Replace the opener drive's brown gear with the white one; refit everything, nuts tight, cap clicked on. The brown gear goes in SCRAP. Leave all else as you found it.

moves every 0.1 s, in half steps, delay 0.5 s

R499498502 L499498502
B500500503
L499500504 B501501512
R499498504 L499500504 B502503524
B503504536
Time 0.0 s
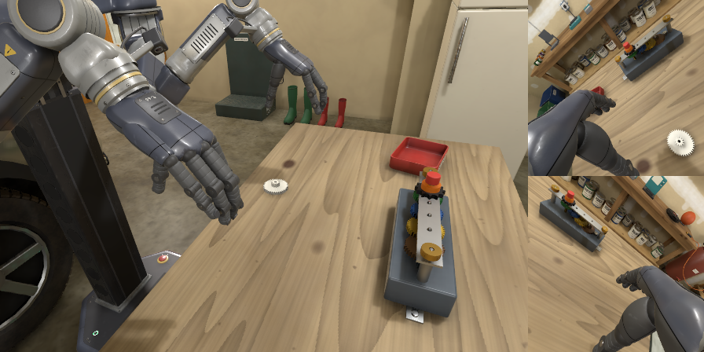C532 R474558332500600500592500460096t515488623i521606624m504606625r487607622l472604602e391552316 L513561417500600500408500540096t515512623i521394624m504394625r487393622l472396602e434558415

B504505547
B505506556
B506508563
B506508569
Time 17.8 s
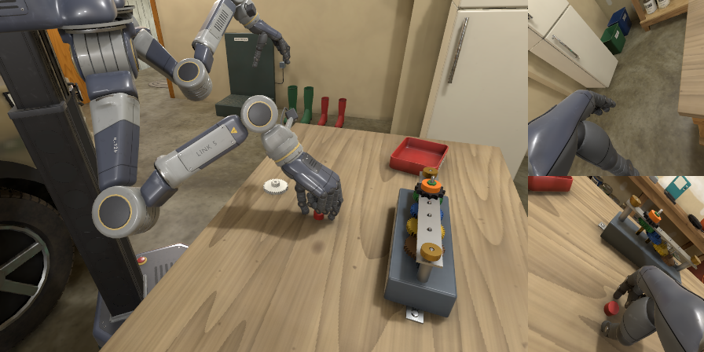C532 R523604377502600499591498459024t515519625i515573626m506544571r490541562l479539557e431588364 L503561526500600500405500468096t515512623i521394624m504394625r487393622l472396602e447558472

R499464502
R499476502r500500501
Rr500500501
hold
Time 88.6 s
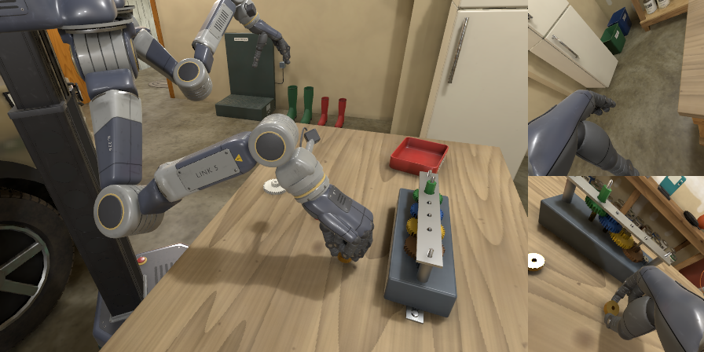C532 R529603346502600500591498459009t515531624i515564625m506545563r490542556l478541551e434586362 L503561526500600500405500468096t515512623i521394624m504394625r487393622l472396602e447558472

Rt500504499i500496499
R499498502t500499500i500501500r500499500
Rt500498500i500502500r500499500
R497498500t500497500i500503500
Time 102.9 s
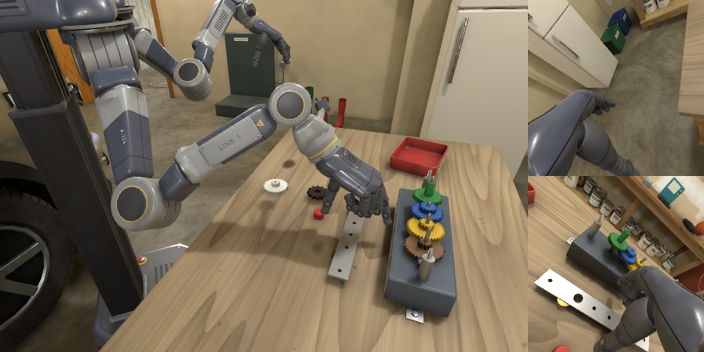C532 R537594362503600499591496460069t515490624i516605624m506543582r490540566l478539560e443582360 L503561526500600500405500468096t515512623i521394624m504394625r487393622l472396602e447558472

R503446503e526466480
R510426504t500506502i500498501e539450473
R521422500500494500500t500515502i500490502
R534432500500486500500t500515501i500489501
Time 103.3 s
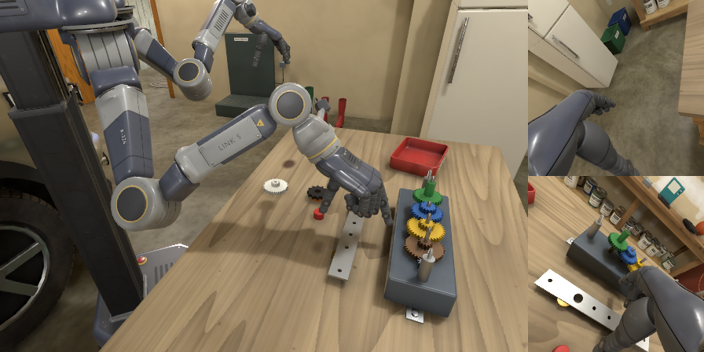C532 R536594362503600499591496460072t515488623i515606624m506543575r490540566l478539560e443582360 L503561526500600500405500468096t515512623i521394624m504394625r487393622l472396602e447558472

R544446501500476500500t500511500i500487501
R551456502500470500500t500508499i500489500
R558460503500466500500t500511500i500488500
R565462501500464500500t500513500i500489500
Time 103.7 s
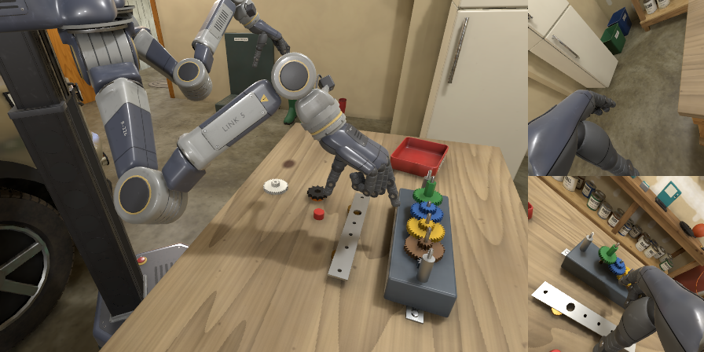C532 R538581362503600498592496460069t515490624i515604624m506544575r490540566l478539560e448575356 L503561526500600500405500468096t515512623i521394624m504394625r487393622l472396602e447558472

R565464501500464500500t500512500i500489500
R562468501500466500500t500509500i500488500
R551492502500474500500t500508500i500488500
R538520502498482499500t500509500i500492500
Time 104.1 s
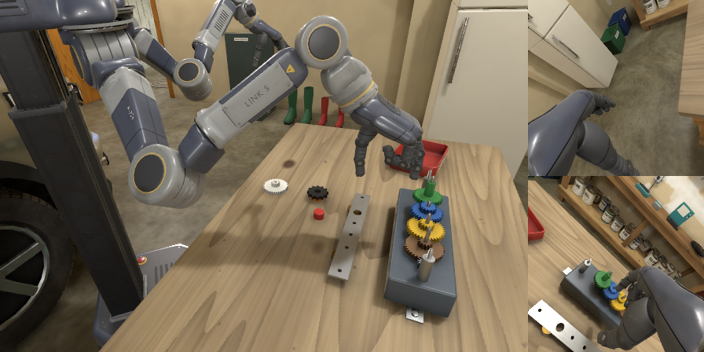C532 R549570362503600499598497478045t515506624i515588626m506544575r490540566l478539560e457565354 L503561526500600500405500468096t515512623i521394624m504394625r487393622l472396602e447558472

R521542500t500503500i500494500e506506508
R507552501t500504500i500496500
R498552499501500498500t500502499i500496499
R496546502t501508498i501492498m500500498r500500499l501500499
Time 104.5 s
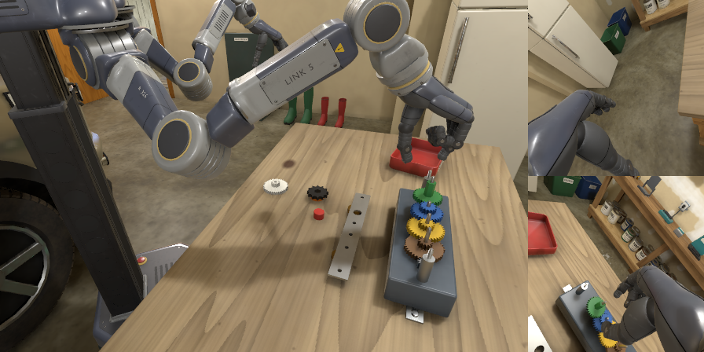C532 R564564362502600500600498504024t515520625i515574626m506544575r490540566l478539560e469553356 L503561526500600500405500468096t515512623i521394624m504394625r487393622l472396602e447558472

R496534502t500502500i500498500m500500499r500500501l501500500
R497520503t500505499i500495499m500500499r500500499l500500499
R497508500t500498501i499504501m500500501r500500501l500500501
hold
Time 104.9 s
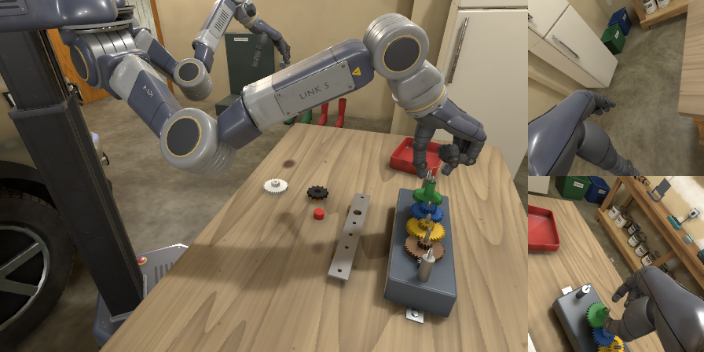C532 R568573362502600500600498510014t515526625i515566626m506544575r490540566l478539560e471553358 L503561526500600500405500468096t515512623i521394624m504394625r487393622l472396602e447558472

hold
Rt500502500i500498500
Rt499505500i500495500
hold
